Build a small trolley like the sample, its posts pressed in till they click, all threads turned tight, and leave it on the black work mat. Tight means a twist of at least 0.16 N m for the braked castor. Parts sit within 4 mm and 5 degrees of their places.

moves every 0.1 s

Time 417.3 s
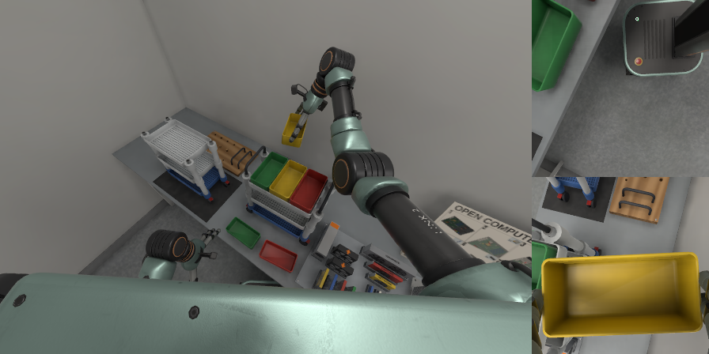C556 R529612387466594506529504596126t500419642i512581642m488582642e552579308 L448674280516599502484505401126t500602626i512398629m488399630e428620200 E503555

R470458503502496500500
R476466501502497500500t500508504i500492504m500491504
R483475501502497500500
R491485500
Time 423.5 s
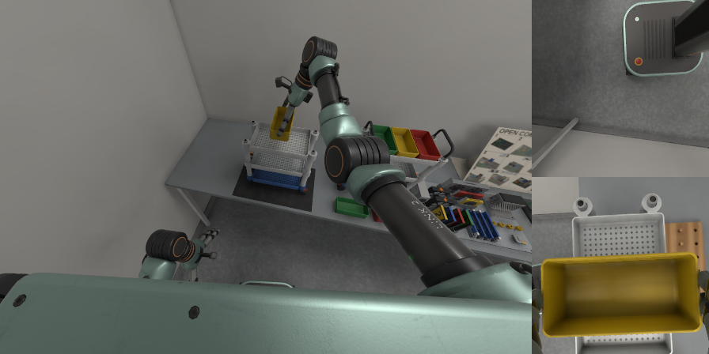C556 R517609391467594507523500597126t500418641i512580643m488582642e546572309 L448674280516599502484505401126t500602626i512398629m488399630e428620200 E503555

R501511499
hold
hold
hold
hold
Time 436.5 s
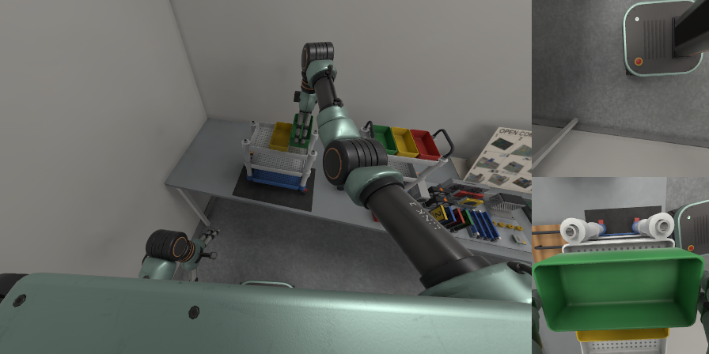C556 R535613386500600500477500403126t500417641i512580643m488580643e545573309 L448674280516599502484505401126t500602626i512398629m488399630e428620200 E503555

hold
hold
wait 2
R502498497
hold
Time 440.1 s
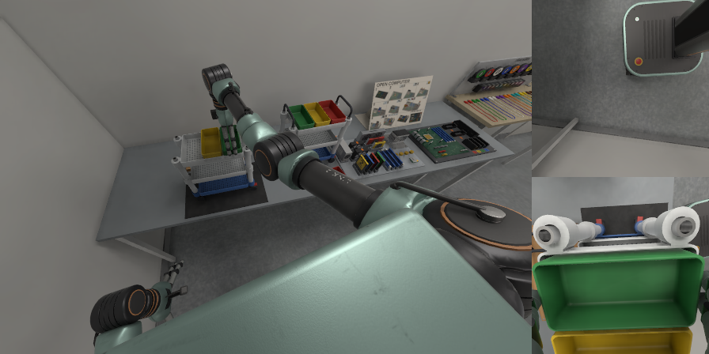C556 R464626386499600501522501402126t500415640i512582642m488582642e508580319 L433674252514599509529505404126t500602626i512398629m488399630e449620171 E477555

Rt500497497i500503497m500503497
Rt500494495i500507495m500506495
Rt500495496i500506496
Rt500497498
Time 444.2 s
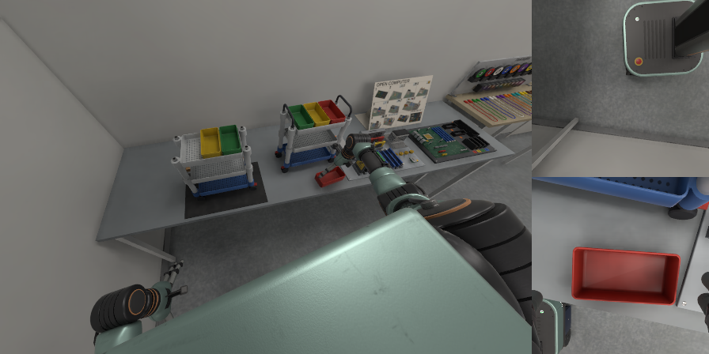C556 R587684389493598517588498548126t500415640i512584640m488584641e590608302 L432674253514599509529505404126t500602626i512398629m488399630e449620171 E477555

R505506502499507501500
hold
hold
hold
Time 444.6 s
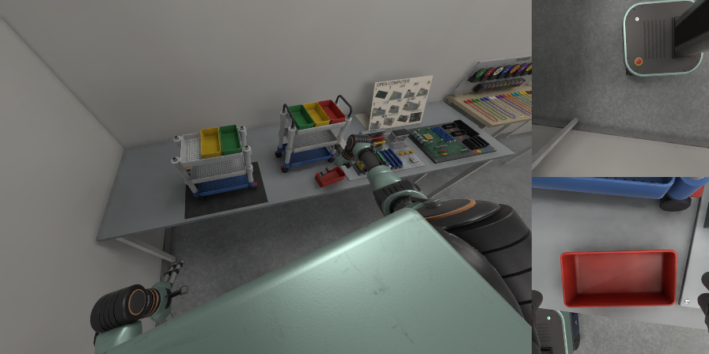C556 R590687390493599516592500539126t500415640i512584640m488584641e589608304 L432674253514599509529505404126t500602626i512398629m488399630e449620171 E477555

hold
R499499499
R498499499
R498498499
hold
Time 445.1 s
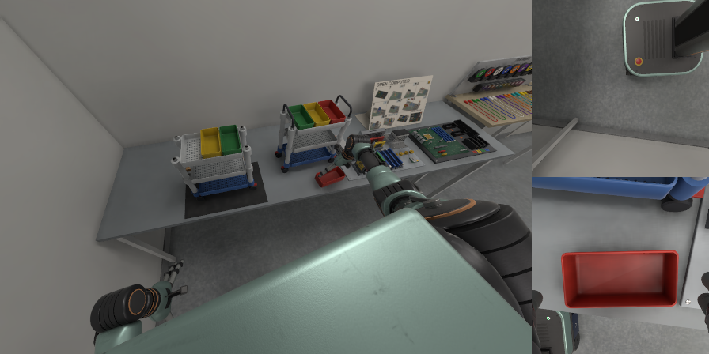C556 R589687390493599516592500540126t500415640i512584640m488584641e588608304 L432674253514599509529505404126t500602626i512398629m488399630e449620172 E477555

hold
hold
R498503500501501500500
R497508501501503500500
R497510500
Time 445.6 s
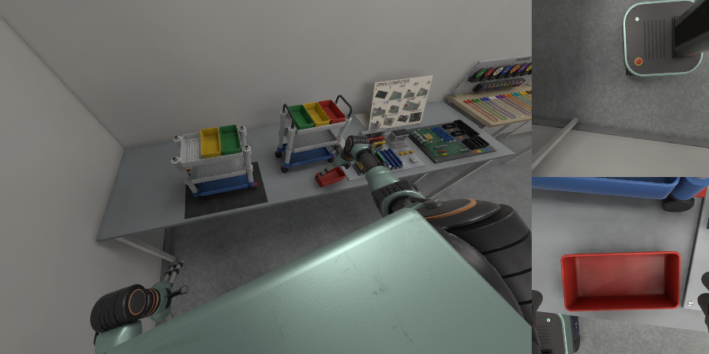C556 R589688390493598516592500539126t500415640i512584640m488584641e587608305 L432674253514599509529505404126t500602626i512398629m488399630e449620172 E477555

R499508500
hold
R499501499500500500500
hold
hold
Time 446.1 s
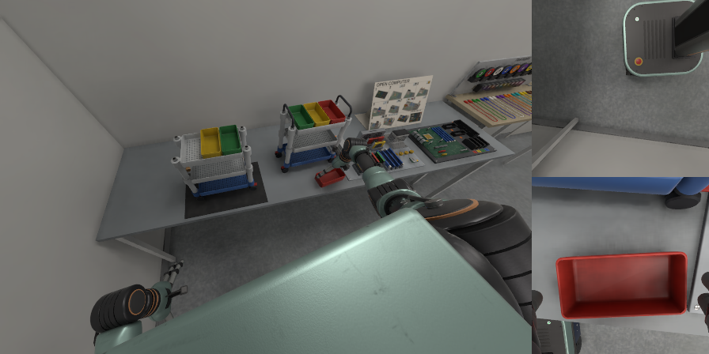C556 R588691391493598516593500537126t500415640i512584640m488584641e585609306 L432674253514599509529505404126t500602626i512398629m488399630e449620172 E477555

hold
R500500499
R500503499
R500505499
R500505499
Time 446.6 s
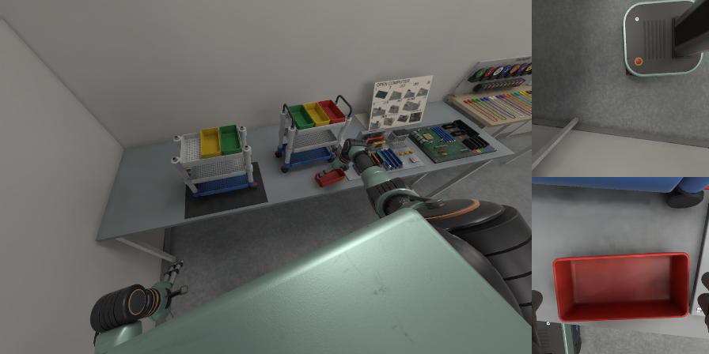C556 R588693391493598516593500537126t500415640i512584640m488584641e584608306 L432674253514599509529505404126t500602626i512398629m488399630e449620172 E477555

R500505499
R499504499
R499504499
R499505499
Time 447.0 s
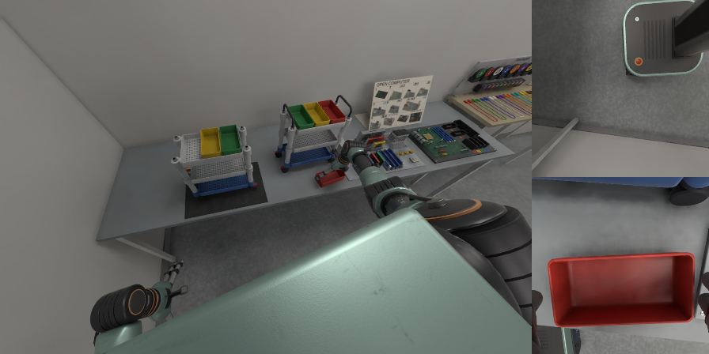C556 R588695391493598516593500537126t500415640i512584640m488584641e583608307 L432674253514599509529505404126t500602626i512398629m488399630e449620172 E477555

R500505498
R500505499
R500504499
R499504499
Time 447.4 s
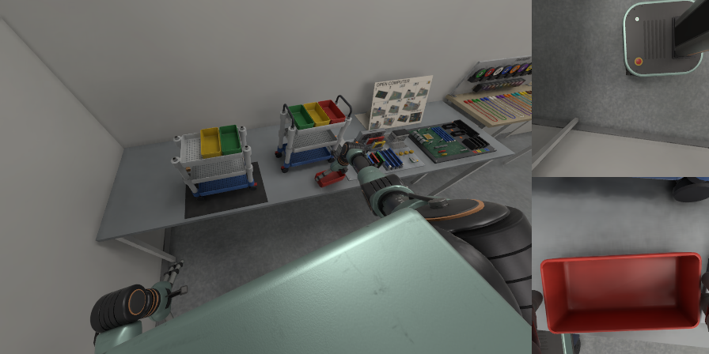C556 R588698391493598516593500537126t500415640i512584640m488584641e581608309 L432674253514599509529505404126t500602626i512398629m488399630e449620171 E477555

hold
R500500499
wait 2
Rt500506504i500496503m500494504
Ri500491506
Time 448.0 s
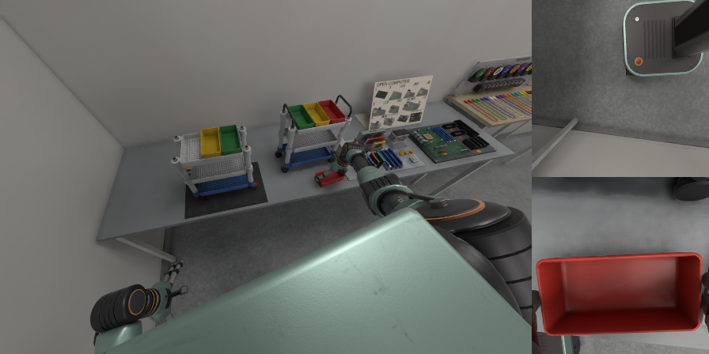C556 R588698391493598516593500537126t500416640i512584641m488583641e581608309 L432674253514599509529505404126t500602626i512398629m488399630e449620171 E477555

Rt500501501i500496503m500497502
Rt500503501i500499500m500496502
Rt500507503i500497500m500493502
Rt500512505i500494502m500491504
Rt500514506i500492503m500489504
hold
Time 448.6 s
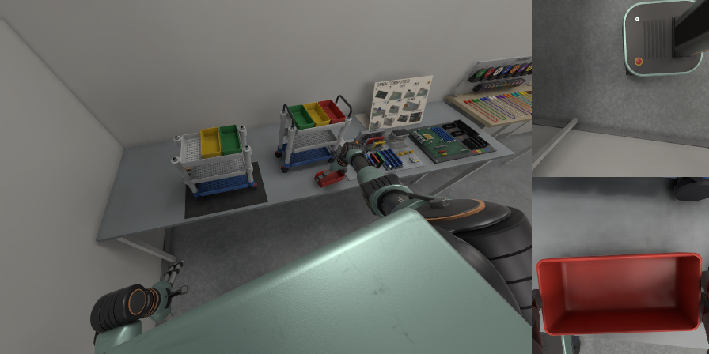C556 R588698391493598516593500537126t500418641i512581642m488581642e581608309 L432674253514599509529505404126t500602626i512398629m488399630e449620172 E477555

Ri500492504m500489505
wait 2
R500489499
R498478498
R489469495499495500500
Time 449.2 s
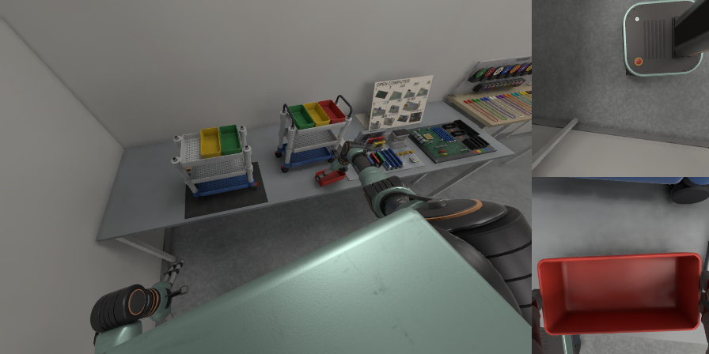C556 R588695390494598516593500537126t500418641i512581643m488582643e583609307 L432674252514599509529505404126t500602626i512398629m488399630e449620171 E477555

R476467490497490501500
R462470485496485502500
R454475483496483502500
R450480482496483502500
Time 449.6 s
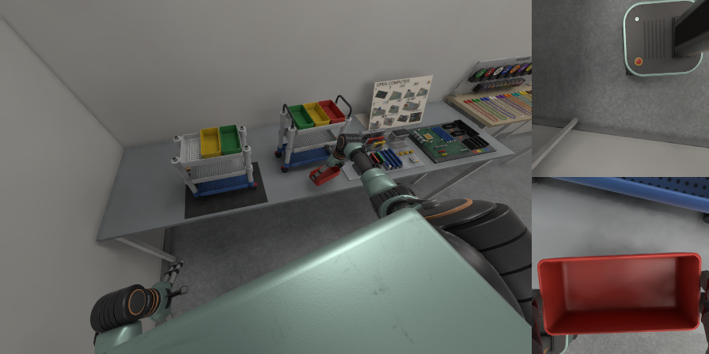C556 R574683385489599510584503554126t500418641i512581643m488582643e586611301 L432674253514599509529505404126t500602626i512398629m488399630e448620172 E477555

R450481482496484501500
R449482481497485502500
R449482482497485502500
R450482482497485502500
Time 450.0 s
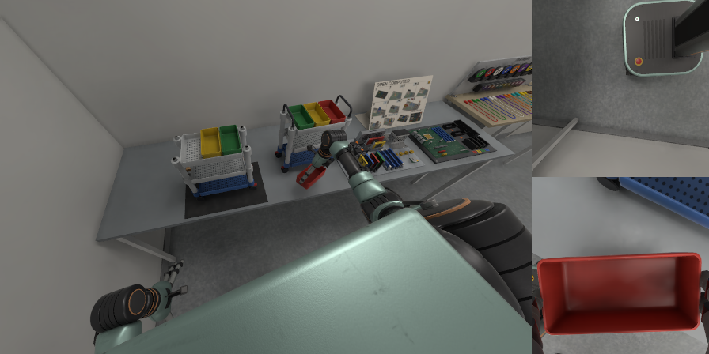C556 R554676378486599503570508571126t500418641i512581643m488582643e580616299 L432674253514599509529505404126t500602626i512398629m488399630e449620172 E477555

R450482483498485502500
R450482484499486502500
R449481486499486502500
R450479489499485502500
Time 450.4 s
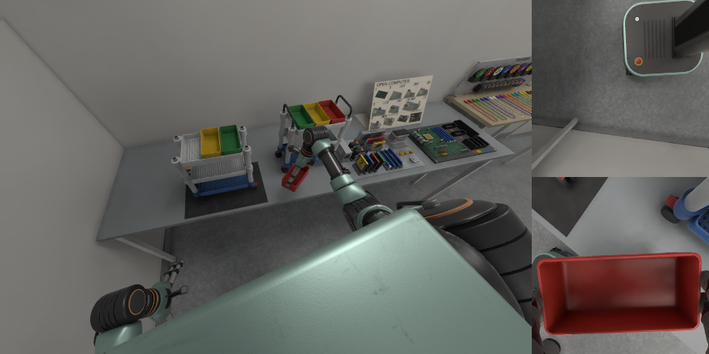C556 R533669372484599498554511583126t500418641i512581643m488582643e568620298 L432674253514599509529505404126t500602626i512398629m488399630e449620172 E477555

R450476494499484503500
R452474502499483503500
R455471511499483502500
R463469522500484502500
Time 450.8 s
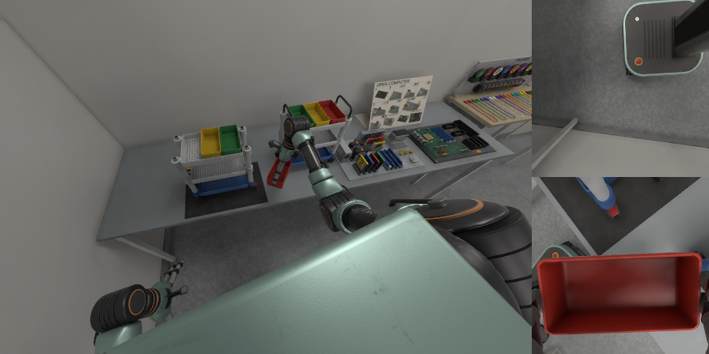C556 R514659372482598493533513593126t500418641i512581643m488582643e552619304 L432674253514599509529505404126t500602626i512398629m488399630e449620172 E477555

R471466531501485502500
R482464536501486501500
R488461538502487501500
R492459536503490500500
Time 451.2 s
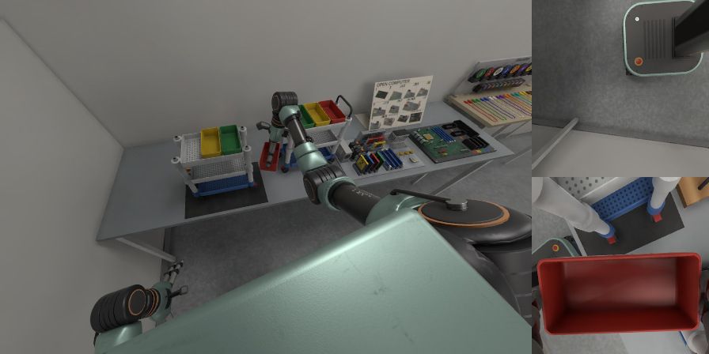C556 R505645386482598490513513598126t500418641i512581643m488582643e541604318 L433674252514599509529505404126t500602626i512398629m488399630e449620171 E477555

R493456534503491500500
R491453529503492500500
R487452523504494500500
R479451515504496500500i500493503m500488505
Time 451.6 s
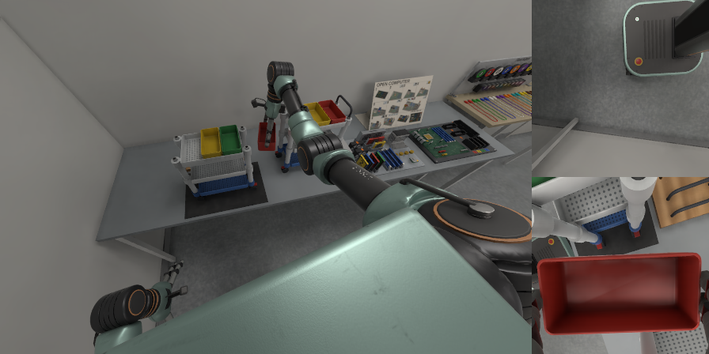C556 R501627399483598492501509600126t500418641i512581643m488582643e534586329 L433674252514599509529505404126t500602626i512398629m488399630e449620171 E477555

R471452507504496500500
R463458497504497500500
R458465491504498500500
R454475484503498500500
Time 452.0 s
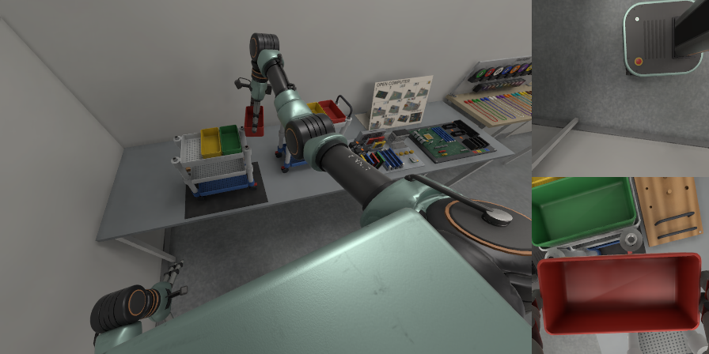C556 R487610400483598496497503600126t500418641i512581643m488582643e525575331 L433674252514599509529505404126t500602626i512398629m488399630e449620171 E477555

R453482480502498500500
R454488477502499500500
R461491477502499500500
R469494480
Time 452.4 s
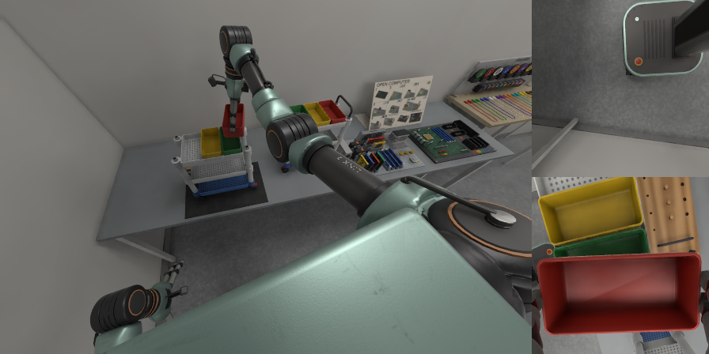C556 R468605392483599499495501600126t500418641i512581643m488582643e514573326 L433674252514599509529505404126t500602626i512398629m488399630e449620171 E477555

R478495485501499499500
R489496491
R497498496500500500500
hold
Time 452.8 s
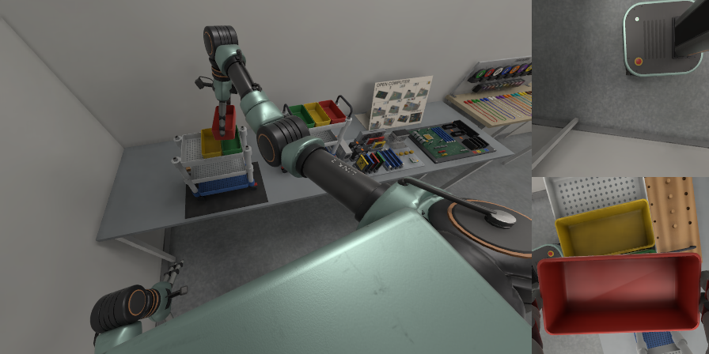C556 R462604388485599499494500600126t500418641i512581643m488582643e510572324 L433674252514599509529505404126t500602626i512398629m488399630e450620171 E477555

hold
hold
hold
R502498498
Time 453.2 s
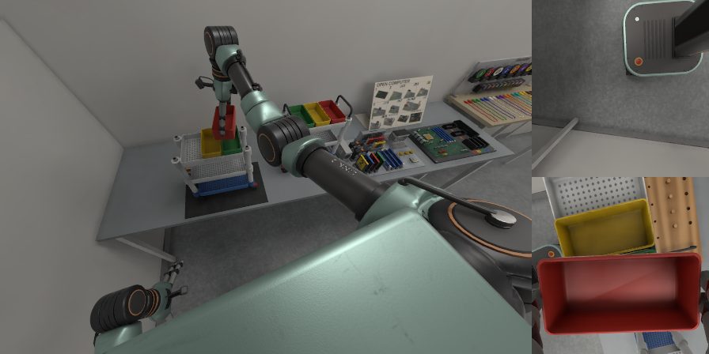C556 R462604388484599499494500600126t500418641i512581643m488582643e510572324 L433674252514599509529505404126t500602626i512398629m488399630e449620171 E477555

R503499498
R503499499
hold
hold
hold
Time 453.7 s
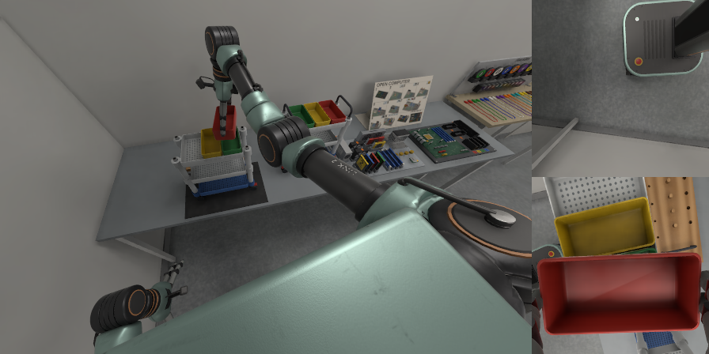C556 R462604388484599499494500600126t500418641i512581643m488582643e510573324 L433674252514599509529505404126t500602626i512398629m488399630e449620171 E477555

B501501505
B502505519
B504511538
B506515551
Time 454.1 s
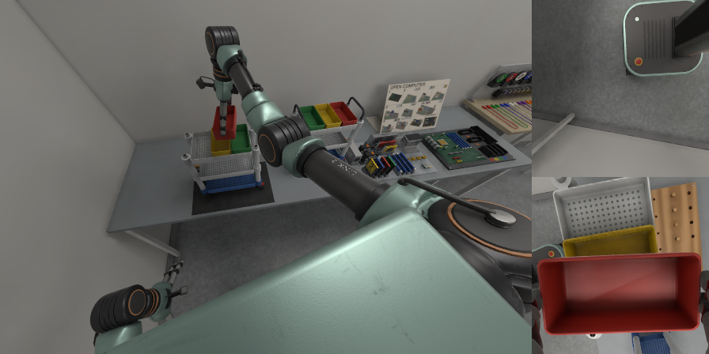C556 R462604388484599499494500600126t500418641i512581643m488582643e509573324 L432674252513599509529505404126t500602626i512398629m488399630e448620171 E477555

B507515553
B505513546
B503508529
hold
